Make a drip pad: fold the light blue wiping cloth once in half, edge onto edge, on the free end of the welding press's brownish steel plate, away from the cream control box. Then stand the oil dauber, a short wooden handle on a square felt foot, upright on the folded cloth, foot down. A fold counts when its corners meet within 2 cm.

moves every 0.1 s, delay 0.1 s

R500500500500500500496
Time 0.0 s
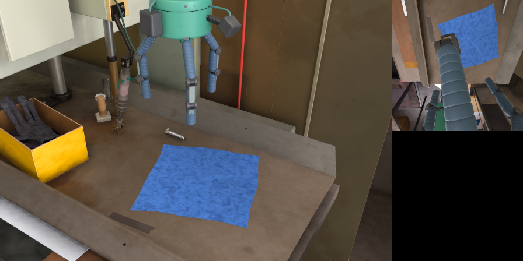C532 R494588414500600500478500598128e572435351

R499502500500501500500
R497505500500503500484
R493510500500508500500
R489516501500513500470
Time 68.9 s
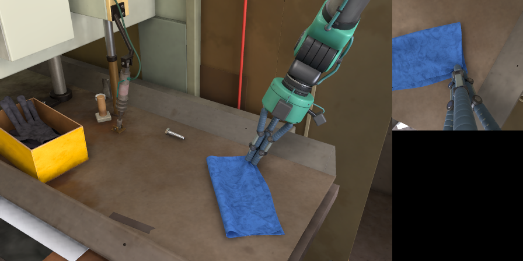C532 R534645451460592494442480579004e589472387

R500499500
hold
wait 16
R502500500
R504500501
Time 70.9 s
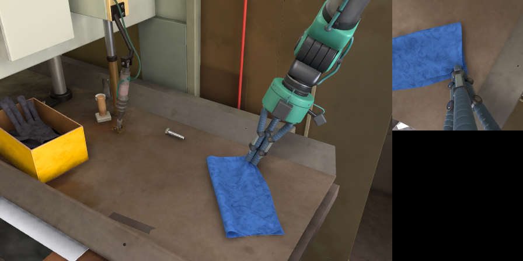C532 R534645451460592494442480579004e589472387

R504500501
R503499500500500500521
hold
hold
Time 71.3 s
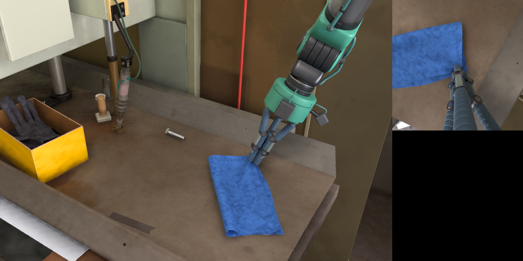C532 R536645451460592494442480579004e590472387

hold
hold
R500500500
hold
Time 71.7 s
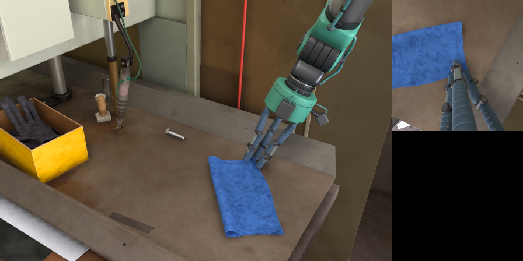C532 R536645451460592494442480579025e590472387

hold
hold
R500497500499502499500
R499494500499505497500
R498489500498508495500
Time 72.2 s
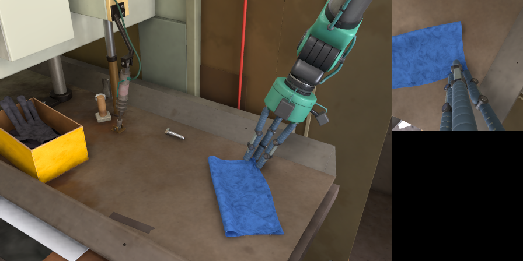C532 R536644451462592495444481581025e589471386

R497486499497511493500
R496485500496514491500
R494487499496515491494
R495492500497515491500
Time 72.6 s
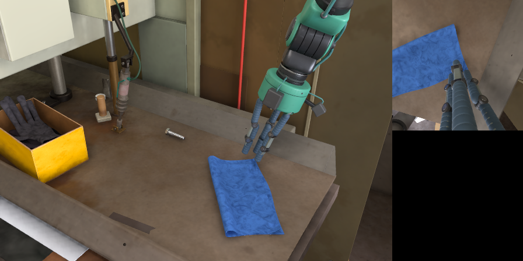C532 R534639451470595497456489589025e587466385

R496497500498515491489
R497500500498516492500
R496500500498516492484
R497501499498516492500
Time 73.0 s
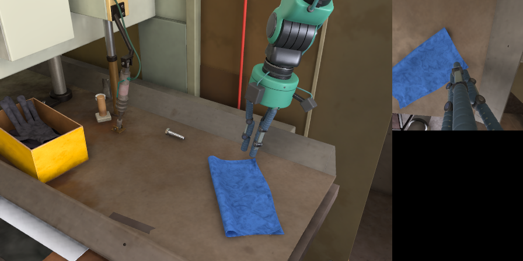C532 R533638451483598499479497598008e580461385

R496501500499516492500
R496502500499516492500
R497502500499516492492
R498503500499515492500
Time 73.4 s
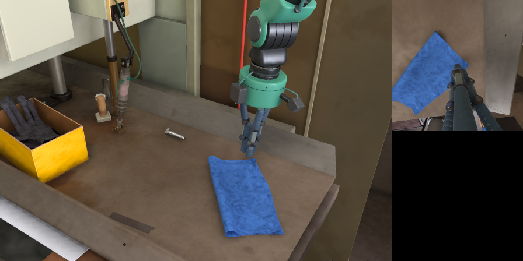C532 R531639451494600500502500600002e574462386

R499504500499512494500
R501509501
R503515501500502499500
R504514501
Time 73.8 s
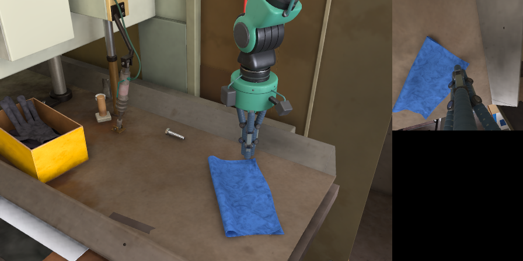C532 R531643451500600500513500599002e571465388

R504511501
R503509502500500500500
R502507501
R501503501
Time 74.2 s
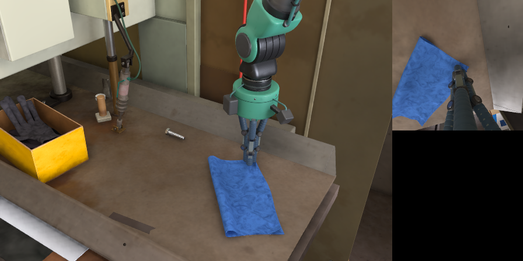C532 R532647451500600500513500599002e570467390

hold
R500500500
hold
hold
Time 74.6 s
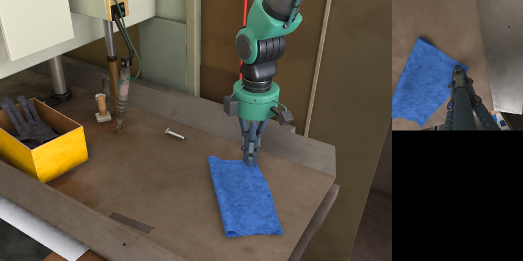C532 R532647451500600500513500599002e570467390

hold
R500494500500502500510
R499487500500504500513
R497476499500507500500
R497470498500509500518
